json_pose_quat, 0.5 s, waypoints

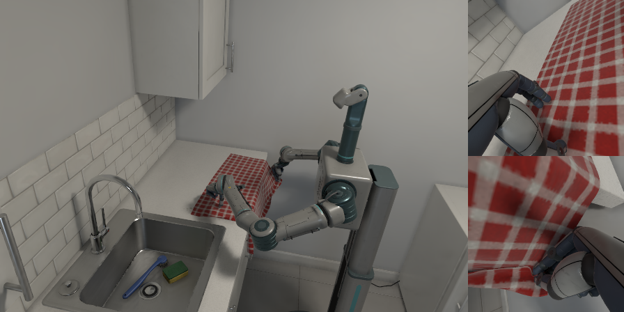R 288 -549 814, -22 6 -97, 63 -76 -19, 0, tips 17 43 122, 26 49 119, 7 49 124, -8 28 65, -17 31 56. L 570 -87 931, 7 -13 -99, -53 83 -15, 60, tips 15 -10 122, 24 -85 123, 7 -85 123, -8 -32 78, -18 -32 70. Camera 317 1232 1881, 12 -88 -47, -98 -17 5
{"right": {"position": [0.288, -0.549, 0.814], "rotation": [0.068, -0.932, -0.343, 0.095], "gripper": 0.000, "thumb": [0.017, 0.043, 0.122], "index": [0.026, 0.049, 0.119], "middle": [0.007, 0.049, 0.124], "ring": [-0.008, 0.028, 0.065], "little": [-0.017, 0.031, 0.056]}, "left": {"position": [0.570, -0.087, 0.931], "rotation": [0.014, -0.281, 0.957, -0.072], "gripper": 0.060, "thumb": [0.015, -0.010, 0.122], "index": [0.024, -0.085, 0.123], "middle": [0.007, -0.085, 0.123], "ring": [-0.008, -0.032, 0.078], "little": [-0.018, -0.032, 0.070]}}

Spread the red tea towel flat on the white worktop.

{"right": {"position": [0.293, -0.555, 0.788], "rotation": [0.076, -0.932, -0.344, 0.085], "thumb": [0.020, 0.074, 0.105], "index": [0.019, 0.037, 0.114], "middle": [0.004, 0.033, 0.114], "ring": [-0.008, 0.028, 0.064], "little": [-0.016, 0.031, 0.057]}, "left": {"position": [0.571, -0.087, 0.928], "rotation": [0.014, -0.280, 0.957, -0.074], "gripper": 0.061, "ring": [-0.009, -0.031, 0.078]}}
